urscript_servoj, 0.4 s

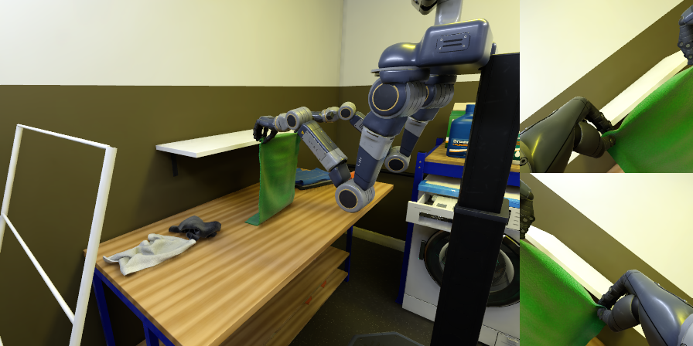R joints 30 29 -43 111 10 -55 12, 593 -122 1184, 61 14 -78, 76 18 62, 0, tips 15 34 124, 21 50 125, 5 49 126, -12 47 122, -27 49 109. L joints -12 23 8 111 9 -58 -10, 592 121 1182, 61 -14 -78, -76 17 -62, 1, tips 15 -33 125, 22 -50 126, 5 -49 126, -13 -47 122, -28 -49 110. Torso joints 720. Base. Camera -125 957 1354, 64 -72 -28, -75 -66 -3
servoj([0.5246, 0.5036, -0.7471, 1.9313, 0.1745, -0.9663, 0.2071]) # right
rq_move(255) # right
set_thumb([0.015, 0.034, 0.124]) # right
set_index([0.021, 0.050, 0.125]) # right
set_middle([0.005, 0.049, 0.126]) # right
set_ring([-0.012, 0.047, 0.122]) # right
set_little([-0.027, 0.049, 0.109]) # right
servoj([-0.2048, 0.3954, 0.1433, 1.9309, 0.1556, -1.0188, -0.1697]) # left
rq_move(251) # left
set_thumb([0.015, -0.033, 0.125]) # left
set_index([0.022, -0.050, 0.126]) # left
set_middle([0.005, -0.049, 0.126]) # left
set_ring([-0.013, -0.047, 0.122]) # left
set_little([-0.028, -0.049, 0.110]) # left
set_torso([0.720])
set_base([0.000, 0.000, 0.0000])

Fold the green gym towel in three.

servoj([0.6012, 0.2836, -0.7938, 2.0353, 0.1329, -0.9683, 0.0983]) # right
set_thumb([0.018, 0.063, 0.112]) # right
set_index([0.019, 0.031, 0.117]) # right
set_middle([0.005, 0.040, 0.121]) # right
servoj([-0.2271, 0.2050, 0.1379, 2.0357, 0.1384, -0.9897, -0.1373]) # left
rq_move(255) # left
set_thumb([0.018, -0.064, 0.111]) # left
set_index([0.019, -0.033, 0.118]) # left
set_middle([0.005, -0.040, 0.121]) # left
